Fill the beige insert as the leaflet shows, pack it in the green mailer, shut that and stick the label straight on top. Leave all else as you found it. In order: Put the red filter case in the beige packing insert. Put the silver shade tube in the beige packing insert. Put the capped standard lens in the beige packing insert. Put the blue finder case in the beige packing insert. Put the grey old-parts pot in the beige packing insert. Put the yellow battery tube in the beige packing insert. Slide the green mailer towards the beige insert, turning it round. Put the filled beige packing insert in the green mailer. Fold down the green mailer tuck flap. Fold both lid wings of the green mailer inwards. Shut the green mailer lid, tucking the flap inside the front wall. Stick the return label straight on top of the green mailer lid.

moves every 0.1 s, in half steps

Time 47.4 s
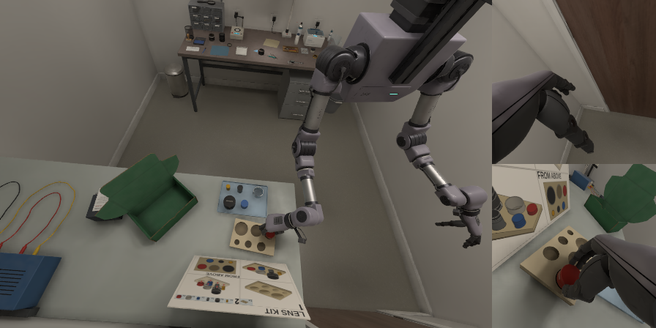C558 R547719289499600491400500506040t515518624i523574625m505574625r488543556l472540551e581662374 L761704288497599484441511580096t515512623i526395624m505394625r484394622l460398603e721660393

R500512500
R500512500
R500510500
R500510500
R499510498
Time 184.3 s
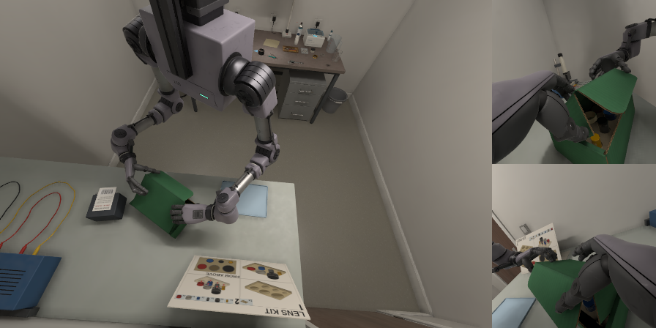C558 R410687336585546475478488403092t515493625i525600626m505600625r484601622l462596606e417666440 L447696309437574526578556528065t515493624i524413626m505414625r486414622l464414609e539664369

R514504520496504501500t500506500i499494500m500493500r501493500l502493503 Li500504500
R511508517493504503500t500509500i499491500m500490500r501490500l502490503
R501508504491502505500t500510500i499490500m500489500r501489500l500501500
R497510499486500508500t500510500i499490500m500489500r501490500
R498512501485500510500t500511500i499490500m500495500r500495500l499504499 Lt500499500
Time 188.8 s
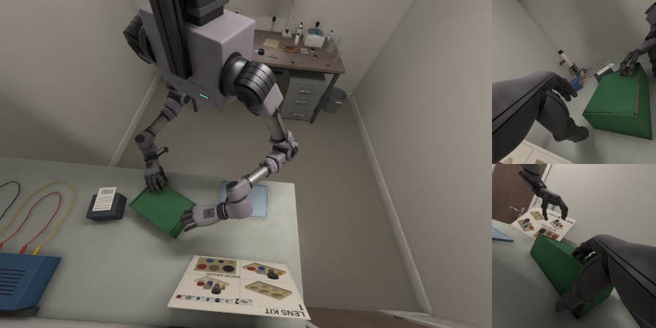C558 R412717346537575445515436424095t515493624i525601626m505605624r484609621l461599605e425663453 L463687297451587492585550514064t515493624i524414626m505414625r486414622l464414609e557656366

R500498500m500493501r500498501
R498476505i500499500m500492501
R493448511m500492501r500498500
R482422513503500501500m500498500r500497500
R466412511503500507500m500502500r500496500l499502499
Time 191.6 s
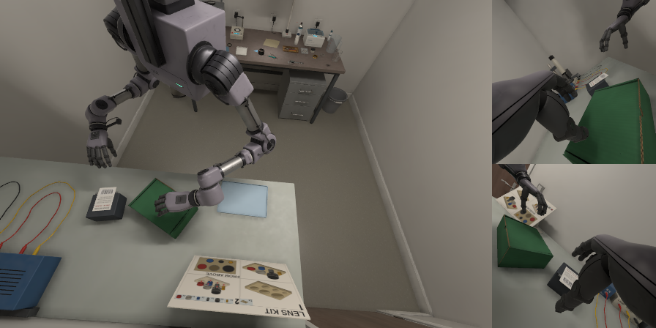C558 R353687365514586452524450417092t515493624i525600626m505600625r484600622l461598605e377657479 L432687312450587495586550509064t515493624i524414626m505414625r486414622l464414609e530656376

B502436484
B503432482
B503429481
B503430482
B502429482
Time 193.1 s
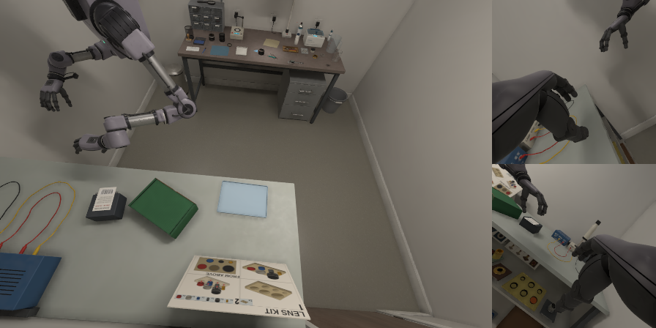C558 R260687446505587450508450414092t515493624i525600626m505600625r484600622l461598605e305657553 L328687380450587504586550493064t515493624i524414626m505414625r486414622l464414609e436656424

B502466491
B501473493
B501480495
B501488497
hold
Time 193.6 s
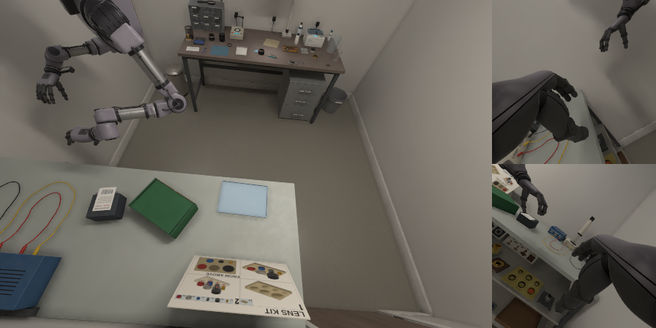C558 R250687458503587450506450414092t515493624i525600626m505600625r484600622l461598605e297657564 L316687389450587505586550491064t515493624i524414626m505414625r486414622l464414609e425656431

hold
hold
hold
L501502497500498500500t500499500i500499500
L506510483502492493500t500495500i500503500m500504500r500504500l501504500
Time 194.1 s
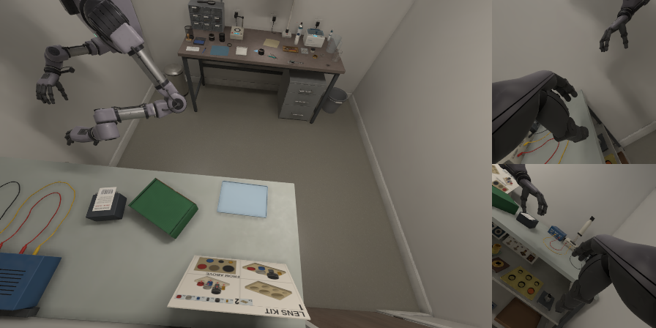C558 R250687457503587450506450414092t515493624i525600626m505600625r484600622l461598605e297657563 L316687389450587505586550492064t515493624i524414626m505414625r486414622l464414609e425656431

L513522465503484486500t500492500i499506500m500507500r501507500l501507500
L520532445504472477500t500489500i499510500m500510500r501510500l502509500
L530538431503460473500t500488500i499511500m500511500r501511500l502510500
L534538425503454473500t500489500i499511500m500511500r501511500l502510500
L536532426502454476500t500499500i500502500m500501500r501506500l501505500
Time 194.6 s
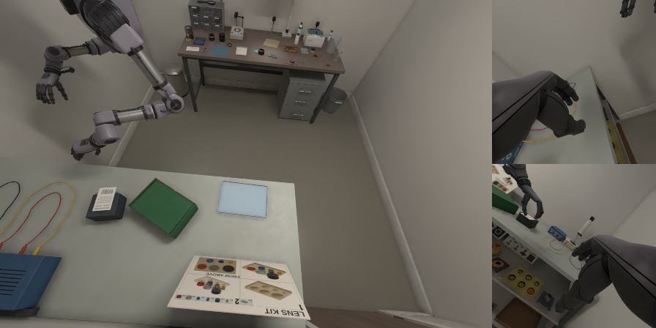C558 R250687457503587450506450414092t515493624i525600626m505600625r484600622l461598605e297657563 L323696374468595497593532518036t515478624i523427626m505427625r487427622l467427610e421658432

L539524428500452477500t501488498i499508498m500503499r500505500l501505500
L540518430499450479500t500501500i500503500m500502500r500501500l500501500
L539514432496448482500t500498500i500504500m500505500r500502500l500502500
L540508436492450484500t500499500m500501500
L540502440491448486500t501485497i499507498m500503499
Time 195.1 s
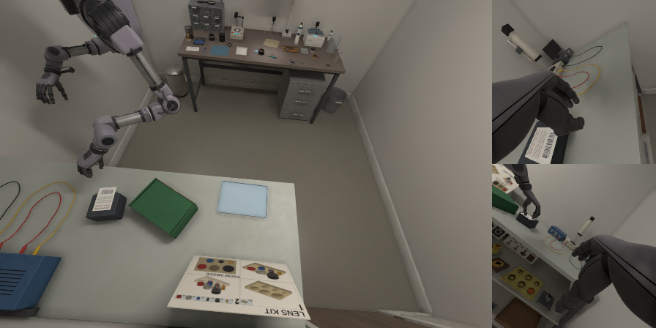C558 R250687458503587450506450414092t515493624i525600626m505600625r484600622l461598605e297657563 L334701355488598486580518557028t515474624i522432625m505432625r487432622l467431610e415661434

L538496443489448489500t500499500i500501500m500501500
L540494453486448492500t500497500i500503500m500502500
L541494461485448493500t499508502i500497501m500500501
L541496472483450496500
L537494480480450497500t500504501
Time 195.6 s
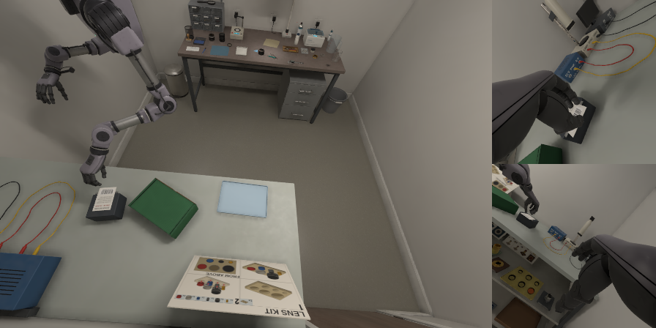C558 R250687457503587450506450414092t515493624i525600626m505600625r484600622l461598605e297657563 L345700343504596473547522585024t515472624i522434625m505433625r487432622l467431610e409663437

L536494489478454498500i500499500
L530492495477456500500
L526488501473460502500
L519484506469464503500
L510482509468468506500
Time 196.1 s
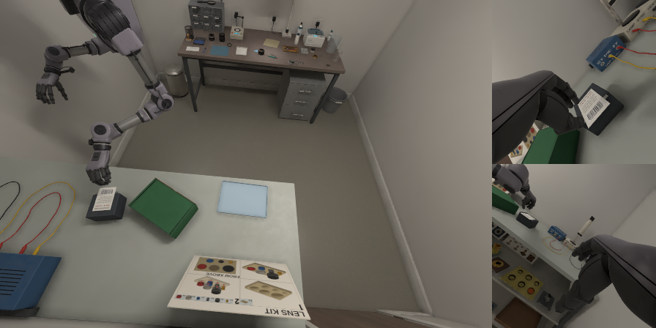C558 R250687457503587450506450414092t515493624i525600626m505600625r484600622l461598605e297657563 L353696341516588456512543590026t515474625i522433625m505433625r487432622l467431610e404665444

L502478512466472506500
L494474517464480507500
L486474520462486508500
L476472526459490511500
L468472529459494511500
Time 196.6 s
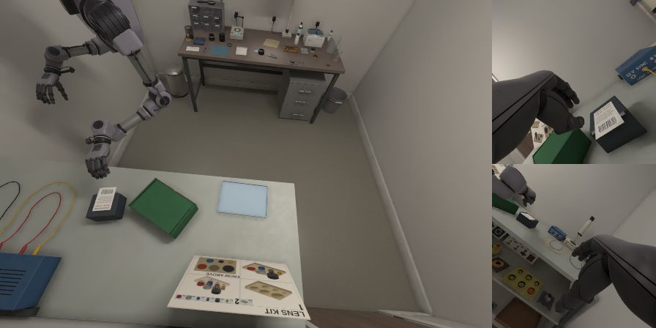C558 R250687457503587450506450414092t515493624i525600626m505600625r484600622l461598605e297657563 L351689345519571432493570571026t515474625i522433625m505433625r487432622l467431610e399666451

L467480527467500508500
L472486521477504507500
L485492512489504504500
hold
hold
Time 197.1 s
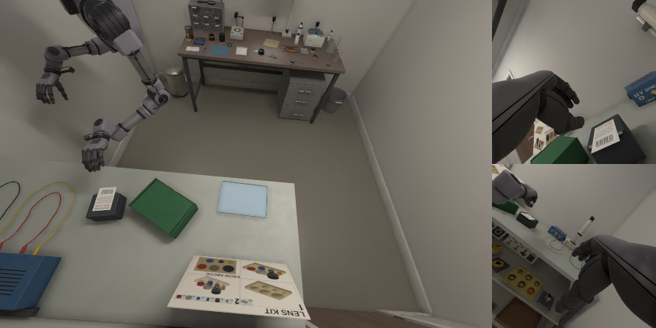C558 R250687457503587450506450414092t515493624i525600626m505600625r484600622l461598605e297657563 L345685349515559420489581558026t515474625i522433625m505433625r487432622l467431610e396666455

hold
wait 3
L501500497
hold
hold
hold
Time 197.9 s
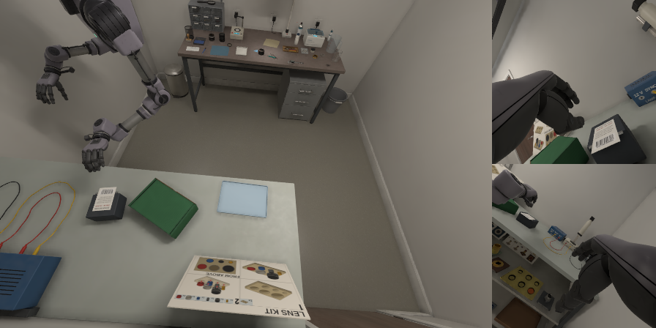C558 R250687457503587450506450414092t515493624i525600626m505600625r484600622l461598605e297657563 L345685349515559421489581558026t515474625i522433625m505433625r487432622l467431610e396666454

L503524497
L505550492500504500500
L508574488500506500500
L512588487500508500500
L511588483500508500500
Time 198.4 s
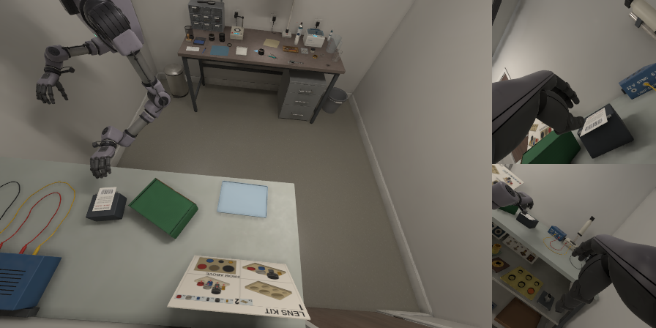C558 R250687457503587450506450414092t515493624i525600626m505600625r484600622l461598605e297657563 L347700347512559420492581558026t515474625i522433625m505433625r487432622l467431610e398666449

L511572479500506500500
L507546467500504500500
L507524461
L504510460
L503504469
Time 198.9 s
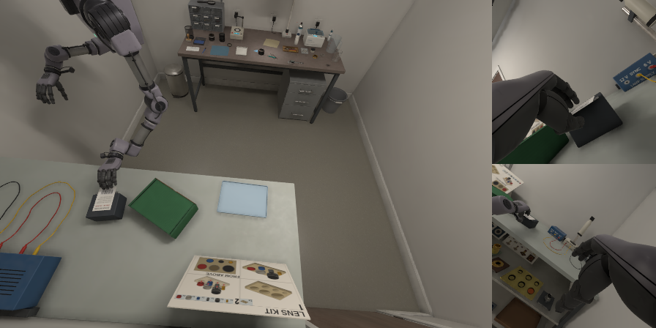C558 R250687457503587450506450414092t515493624i525600626m505600625r484600622l461598605e297657563 L349711338509558419493581558026t515474625i522433625m505433625r487432622l467431610e396666439

L501500485
L500500496
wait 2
Lt500498500i500502500m500502500r500502500l500502500
Lt500494500i500505500m500505500r500505500l501505500
Lm500505500l501505500
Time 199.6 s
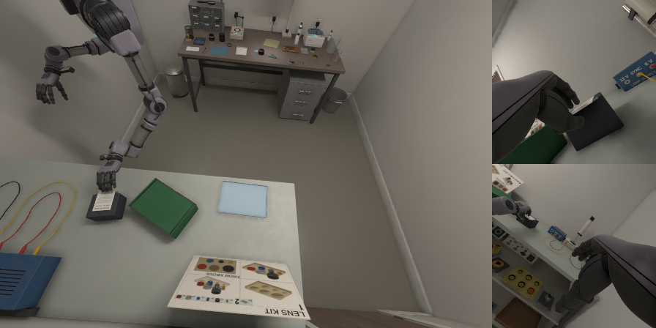C558 R250687457503587450506450414092t515493624i525600626m505600625r484600622l461598605e297657563 L349711336509558419493581558022t515472625i522435625m505434626r488434622l468433610e396666437

Lt500495500i500505500m500505500r500505500l501506500
Lt500495500i500505500m500506500r500505500l501506500
Lt500495500i500505500m500505500r500505500l501506500
Lt500495500i499505500m500506500r500505500l501506500
Lt500495500i499505500m500506500r500505500l501506500
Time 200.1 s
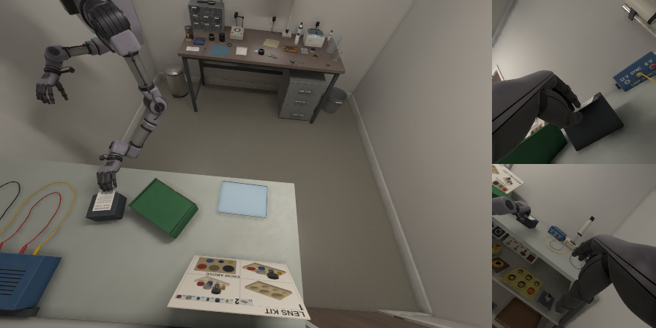C558 R250687457503587450506450414092t515493624i525600626m505600625r484600622l461598605e297657563 L349711336509558419493581558006t515464625i521442626m505443626r488442622l470442610e396666437

Lt500495500i499505500m500506500r500505500l501506500
Lt500498499m500502499r500505500
Lt501494498i500502499m500502498r501506500l501504500
Lt501490496i500504498m500503498
Lt501487496i500505498m500504498r500502499
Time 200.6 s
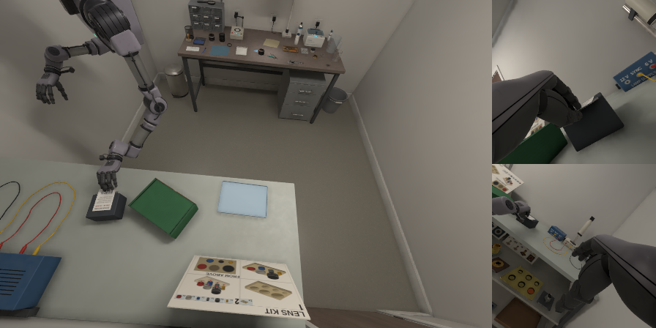C558 R250687457503587450506450414092t515493624i525600626m505600625r484600622l461598605e297657563 L349711336509558419494581558002t515462625i521446626m505445626r489448622l471449610e396666437

Lt501488496i500505498r500503499
Li500505498m500505498r500504498
Li500506498r500504498
hold
hold
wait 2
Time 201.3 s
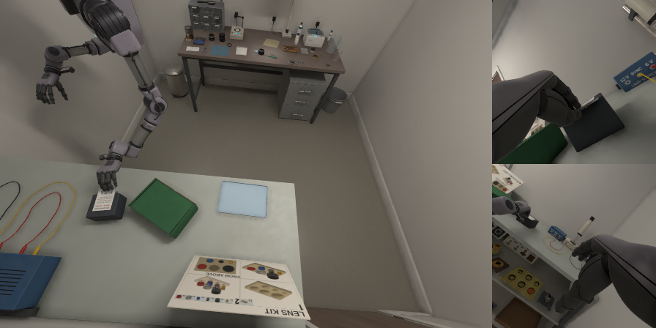C558 R250687457503587450506450414092t515493624i525600626m505600625r484600622l461598605e297657563 L349711336509558419494582558000t515460624i521446625m505445626r489448622l471450610e396666438

L500500500
L501484497
L500466496
L500452496
L500448496r500501500
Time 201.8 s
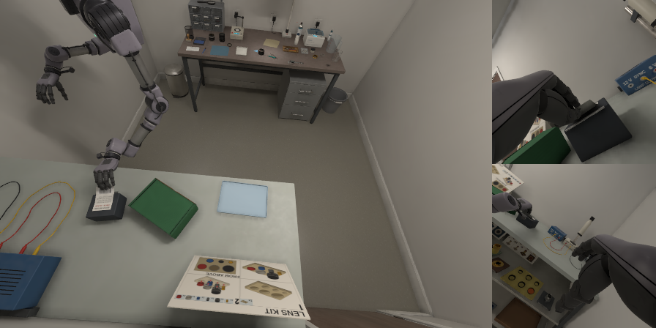C558 R250687457504587450506450414092t515493624i525600626m505600625r484600622l461598605e297657563 L349704335509558419494581558000t515458623i521447625m505447625r489451621l471450610e398666439

L500446496t501493498i500505498
L502444493
L502440495
L500436496
L501442497
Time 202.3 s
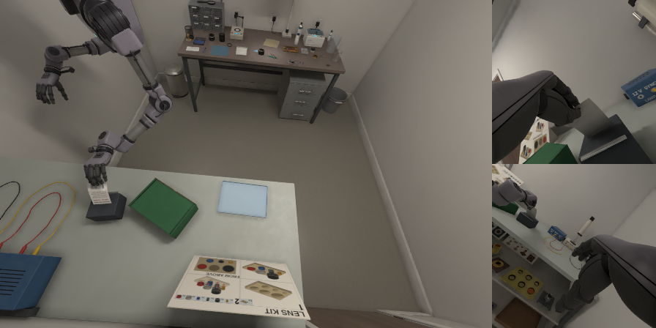C558 R250687457504587450506450414092t515493624i525600626m505600625r484600622l461598605e297657563 L349689334509559420493581558000t515458624i521446625m505447625r489451621l471450610e402665440

L501452497
L500474500
hold
L500498500
hold
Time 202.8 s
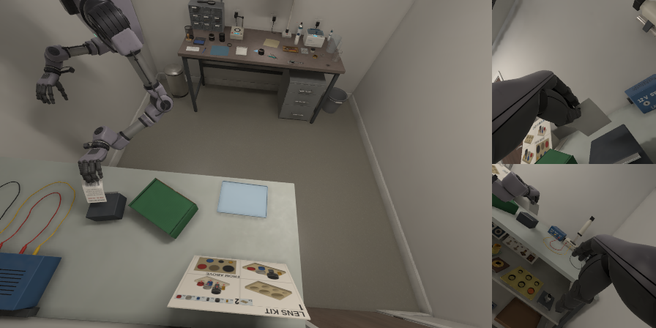C558 R250687458503587450506450414092t515493624i525600626m505600625r484600622l461598605e297657563 L349682334509559419494581558000t515458624i521446625m505447625r489451621l471450610e404665441

hold
hold
L515504484
L532506465
L554502444
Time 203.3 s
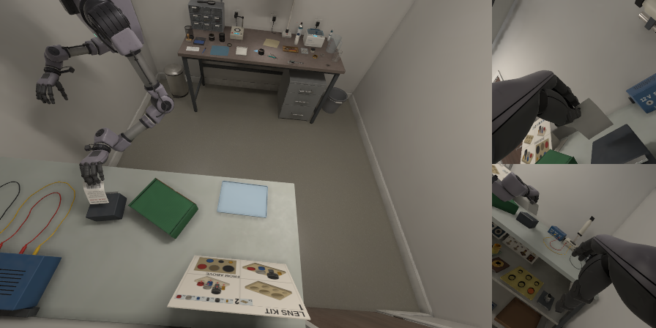C558 R250687458503587450506450414092t515493624i525600626m505600625r484600622l461598605e297657563 L352683330509558419493581558000t515458624i521446625m505447625r489451621l471450610e406664437

L569500433500498500500
L580496436500488500500
L587494446500478500500
L590494462498466501500
L599496473498456501500
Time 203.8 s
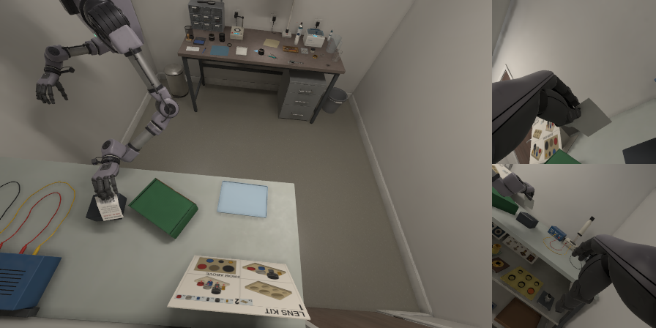C558 R250687457504586450506450414092t515493624i525600626m505600625r484600622l461598605e297657563 L374682315520558421485581556000t515458624i521446625m505447625r489451621l471450610e416659424

L597496485500450500500
L598498493502448499500
L596498500502448499500
L593500510503448497500
L588498518503448497500
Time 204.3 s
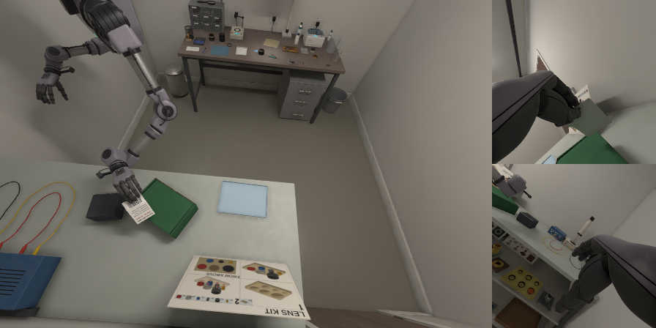C558 R250687457503587450506450414092t515493624i525600626m505600625r484600622l461598605e297657563 L401681313552559438462581545000t515458624i521446625m505447625r489451621l471450610e415657417

L581498521505450496500
L564500523505458496500
L544498520504470499500
L522500513502482499500
Lt501494498i500506497
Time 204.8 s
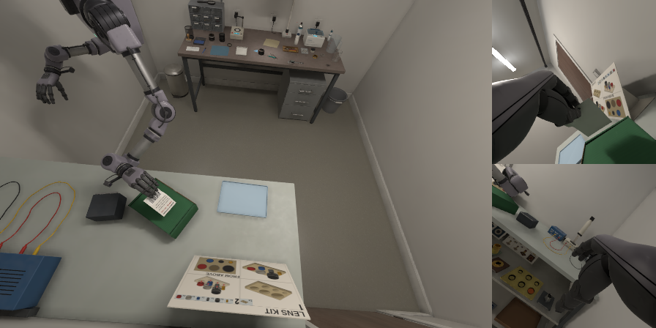C558 R250687457503587450506450414092t515493624i525600626m505600625r484600622l461598605e297657563 L417681318570559459451581533000t515458624i521446625m505447625r489451621l471450610e415655413

hold
hold
hold
L499518503
L497536503
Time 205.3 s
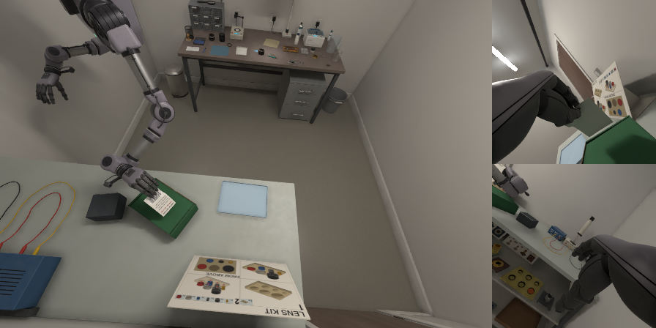C558 R250687457503587450506450414092t515493624i525600626m505600625r484600622l461598605e297657563 L417682319570559460451581533000t515458624i521447625m505447625r489451621l471450610e414656413

L497538503500498500500
L496530501
L494524502
L491526505
L488528509
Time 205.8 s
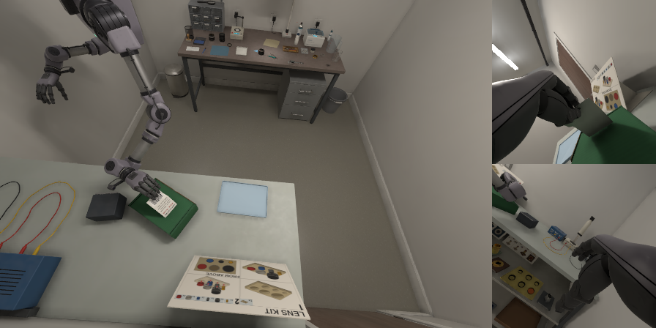C558 R250687457503587450506450414092t515493624i525600626m505600625r484600622l461598605e297657563 L415690320571559461451581532000t515458624i521447625m505447625r489451621l471450610e408658414

L483526511
L480528510
L480530510
L483530511
L485532510
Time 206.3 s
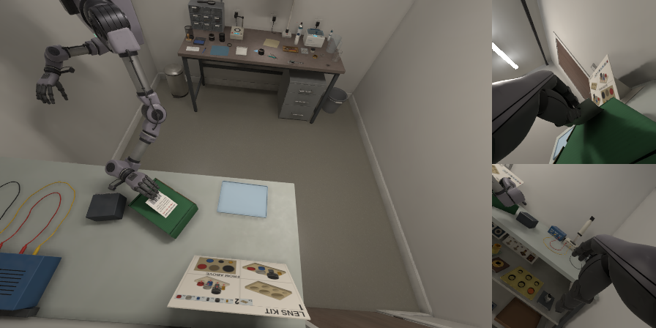C558 R250687457503587450506450414092t515493624i525600626m505600625r484600622l461598605e297657563 L411698322571559461451581532000t515458624i521447625m505447625r489451621l471450610e402660415

L486530508
L488526507
L493514503
L498506501
hold
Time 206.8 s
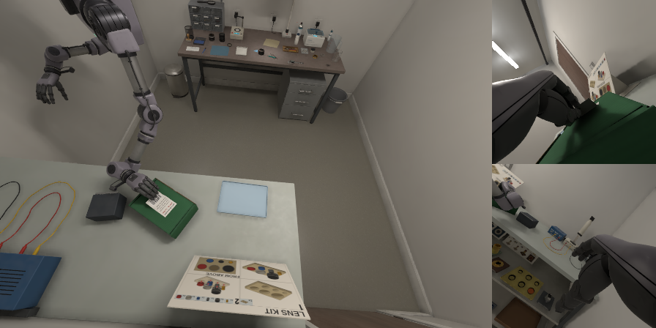C558 R250687457503587450506450414092t515493624i525600626m505600625r484600622l461598605e297657563 L408703324571559460451581532000t515458624i521447625m505447625r489451621l471450610e397661415

hold
L504496499502500510500t501496498i500504498
L507492497505498519500t500499500i500501500m500501500
L511488494508498522500t500501500i500499500m500499500
L511490494510498520500r500499500l500499500
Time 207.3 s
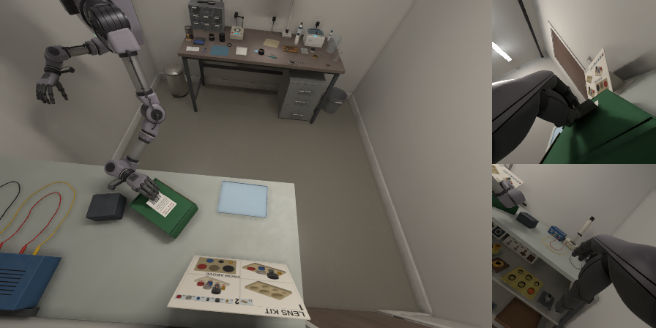C558 R250687457503587450506450414092t515493624i525600626m505600625r484600622l461598605e297657563 L409702323564567463442574534000t515459624i521446625m505446626r489451621l471450610e402661416

L511492494510500520500t500501500i500499500m500499500r500498500l500498500
L511492494511500519500t500501500i500498500m500498500
L511492494512500521500t500503500i500496500m500497500r500496500l499496500
L511492494512500521500t500508500i501493500m500492500r499492500l498490501
L511494494511500519500t500514500i501490501m500490500r499490500l498488500
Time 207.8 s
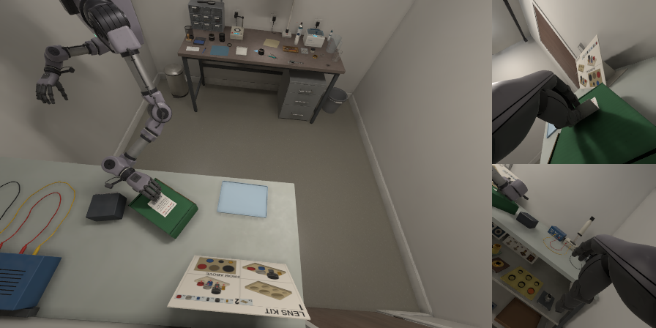C558 R250687457504587450506450414092t515493624i525600626m505600625r484600622l461598605e297657563 L412701322550582471429558541006t515462624i521442625m505442625r489446621l470445610e410658415

L511494494511498519500t500518500i501488501m500488500r499487500l497487500
L511494494511498519500t500520499i501488500m500489500r499485501l497487499
L512496493510500522500t500520499i501488500m500489500r499490501l498490500
L512498493510500522500t501520498i501488500m500489500r499488500l498489500
L512498493511500519500t501518498i501488500m500489500r499488500l498488500
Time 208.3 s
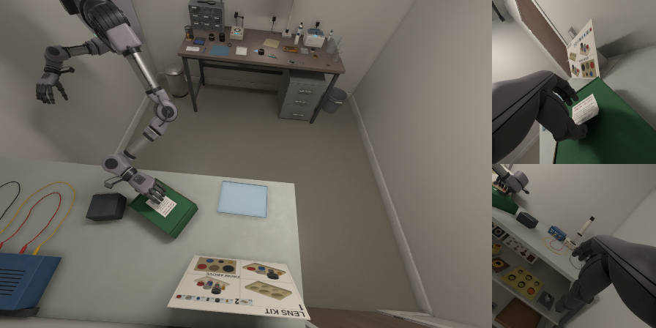C558 R250687457504587450506450414092t515493624i525600626m505600625r484600622l461598605e297657563 L414701320534592480420539546052t516490623i523424625m505424625r487428622l466426610e420652411

L511500494511500519500t500517498i501489500m500489500r499485500l497487500
L511502494511500519500t500514498i501489500m500489500r499486500l498488499
L509502495512500521500t500511499i501491500m500490500r499489500l498492498
L511502494512500521500t500505500i500495500l499495498
L509502495512500521500
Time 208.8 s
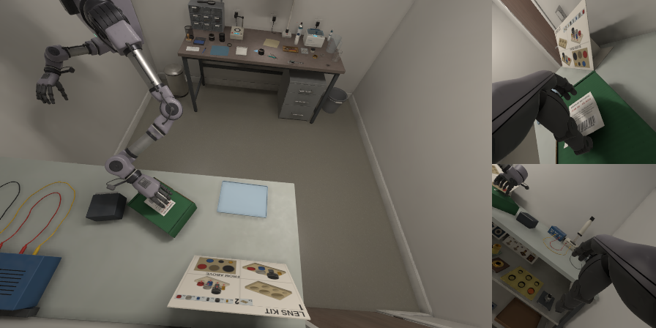C558 R250687457504587450506450414092t515493624i525600626m505600625r484600622l461598605e297657563 L416701319516598491415519549086t516509621i525408625m505409625r485408622l463411609e429644406

L509504495512500521500t500498501l499497499
L511504494511500519500t500495501
L511506494511500519500t500492501
L511506494511500519500t499494501
L511508494510500520500
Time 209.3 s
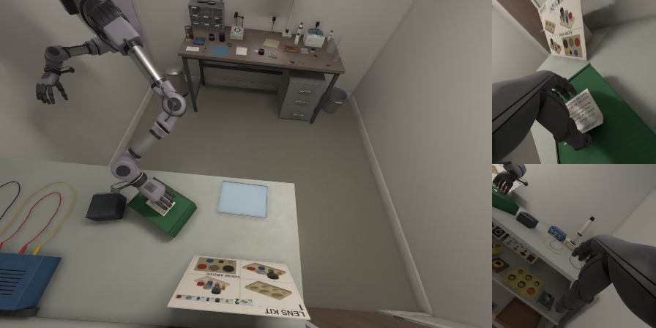C558 R250687457504587450506450414092t515493624i525600626m505600625r484600622l461598605e297657563 L418703318498600502414497550080t515502623i525408625m505408625r485408622l463409608e437634400

L511508494510500522500t499498500
L509510496511500519500t500498500
Lt500497500
L503504501t500497501
L503502501500500500500
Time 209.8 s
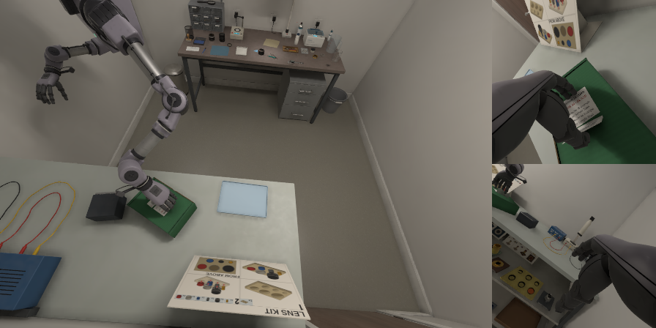C558 R250687457503587450506450414092t515493624i525600626m505600625r484600622l461598605e297657563 L419704317485598509415483549078t514500623i525408625m505408625r485408622l463409608e440627397

Lt501497501
hold
L499506503t501497500
L496510506
L490514508
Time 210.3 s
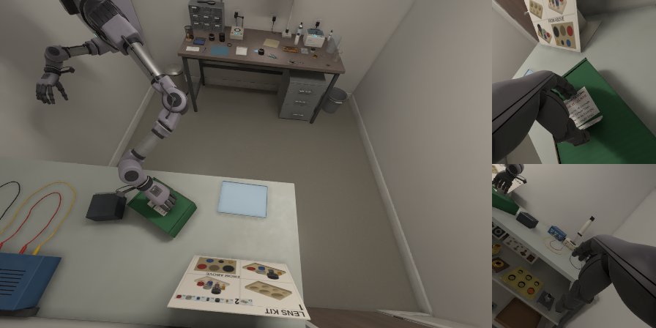C558 R250687457503587450506450414092t515493624i525600626m505600625r484600622l461598605e297657563 L418704317484598509415482550075t515498624i525408625m505408625r485408622l463409608e440627397

L492514507t501498501
L498508505
L498500505
L492492507t502497501
L470490518
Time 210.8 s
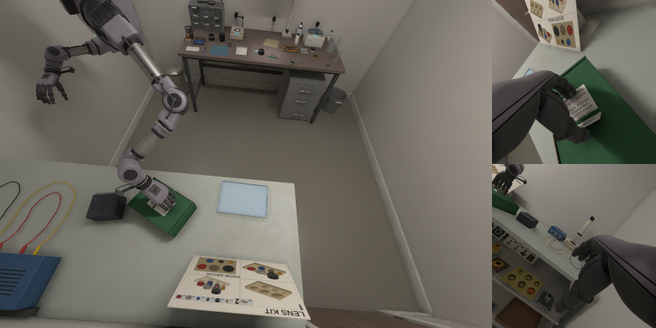C558 R250687458503587450506450414092t515493624i525600626m505600625r484600622l461598605e297657563 L417704319485598509415483549073t516495625i525408625m505407625r485408622l463409608e440628397

L450494527
L456508525t499502500
L475518514t499503500
L491516504t499503500
L496508501
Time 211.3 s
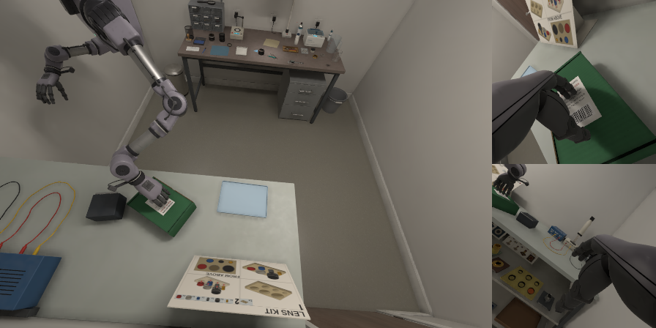C558 R250687457503587450506450414092t515493624i525600626m505600625r484600622l461598605e297657563 L409705323486599508415484549075t516497625i525407625m505407625r485408622l463409608e437634401

L497500503m500501500
L489490506
L470488518
L450494527
L456510525
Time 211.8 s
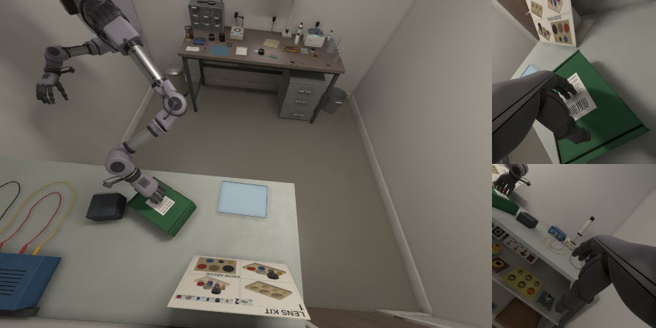C558 R250687457503587450506450414092t515493624i525600626m505600625r484600622l461598605e297657563 L403703327485599509415483549076t516498625i525408625m505408625r485408622l463409608e436635402

L475520514
L493514505
hold
hold
L499484503502500499500
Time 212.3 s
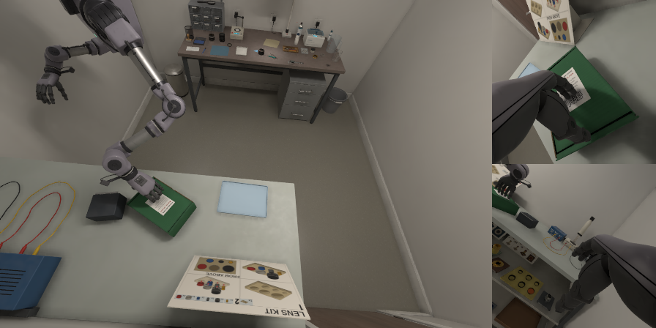C558 R250687457503587450506450414092t515493624i525600626m505600625r484600622l461598605e297657563 L401705328486599508415484550076t516498625i525408625m505408625r485408622l463409608e433640404

L499460503499500496500
L496446500492500486500
L494446500487502477500
L488456507485502471500
L489460506482500468500
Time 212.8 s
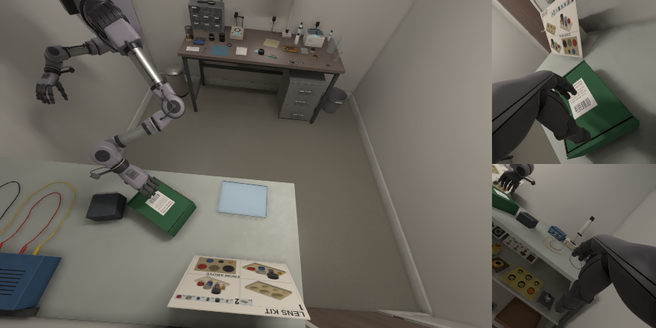C558 R250687457503587450506450414092t515493624i525600626m505600625r484600622l461598605e297657563 L400694328498600501414498551076t516498625i525408625m505408625r485408622l463409608e431642405

L488464507482500468500
L489464506484500468500
L489464506484500468500
L488466507482500468500
L489468506482500470500
